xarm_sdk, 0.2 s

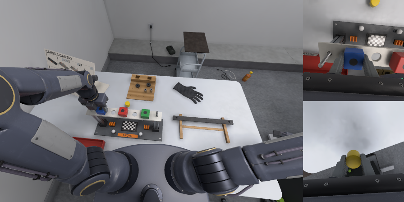R 169 -650 94, 0 -1 -100, 93 -38 1, 32. L 336 260 230, 0 0 -100, -9 -100 0, 41. Base. Head 0 58. Camera 40 -2 787, 53 0 -85, 0 -100 0
right.set_servo_cartesian([168.7, -649.8, 94.5, 179.7, 0.3, 67.7])
right.set_gripper_position(247)
left.set_servo_cartesian([336.3, 260.5, 230.1, 179.9, 0.0, -5.4])
left.set_gripper_position(318)
base.move(0.0, 0.0, 0.0)
head.move(0.1, 57.9)

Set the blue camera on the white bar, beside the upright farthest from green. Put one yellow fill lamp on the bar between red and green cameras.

right.set_gripper_position(156)
left.set_servo_cartesian([336.1, 260.5, 228.8, 180.0, 0.1, -5.4])
left.set_gripper_position(418)
base.move(-0.1, 0.0, 0.0)
head.move(0.1, 57.8)
